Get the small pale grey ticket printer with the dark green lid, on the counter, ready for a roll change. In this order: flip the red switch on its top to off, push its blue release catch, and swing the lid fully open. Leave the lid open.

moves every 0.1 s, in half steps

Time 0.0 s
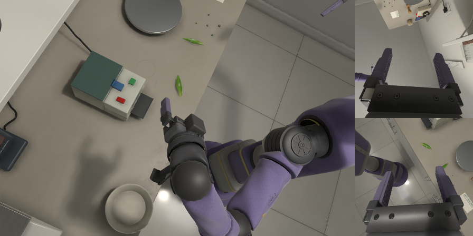C571 R615644376440567457436491576068e683643369 L528644298502560580415458533068e559656237

R504500497 L504498497
R504504497 L504504497
R504516499e491528505 L504516499e511500494
R504532499e485550508 L504530499e515510490
R504546497e489558508 L504544499e515520492
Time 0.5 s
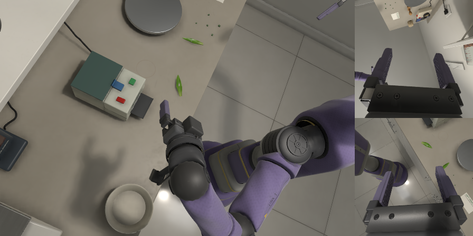C571 R615650376440567457436491576068e682649370 L528650298502560580415458533068e561657235

R502548498e493556505 L502546500e511528494
R504546497e491556505 L504544497e508532497
R504542497e491552505 L504542497e506532499
R504540497e493550505 L504540497e504532501
R504540497e491550505 L504540497e504534501
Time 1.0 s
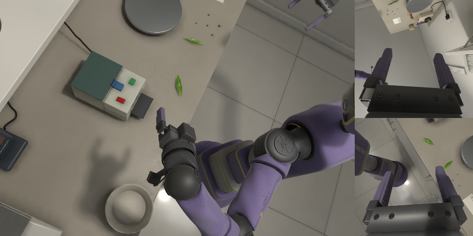C571 R615663376440567457436491576068e681664372 L528663298502560580415458533068e564666234

R504536497e489548506 L504536497e502532502
R504522497e486536504 L504522497e501522504
Re490516501 Le499506504
hold
hold
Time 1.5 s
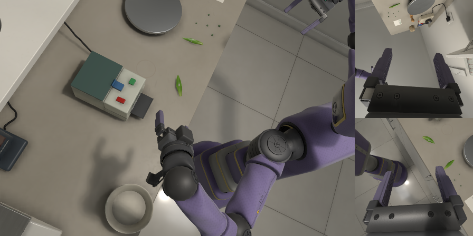C571 R615667376440567457436491576068e679672372 L528667298502560580415458533068e565671234

hold
hold
L495518509495498509460
L485540522492494517460
L474560534489490524460
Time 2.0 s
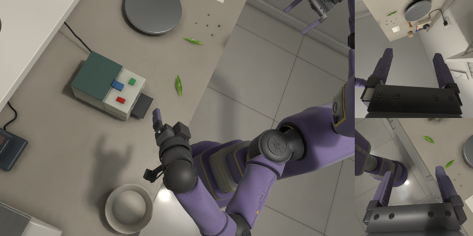C571 R615667376440567457436491576068e679672372 L525673301494563577418453532059e565672234

L467574543486490530460
L466580545484488532460
L464580547484488532463
L464580547484488532500
L466580545484488530500
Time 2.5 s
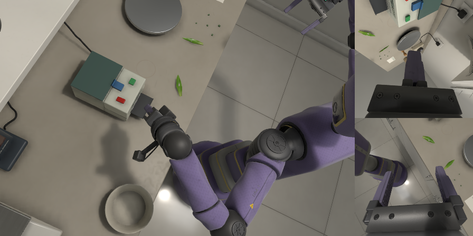C571 R615667376440567457436491576068e679672372 L514695315467568565431435533000e562670236

L466580545484488530500e457486538
L467578543484488532500e448504547
L469572540484490532500
L472562534486490528500
L479546523491492523500
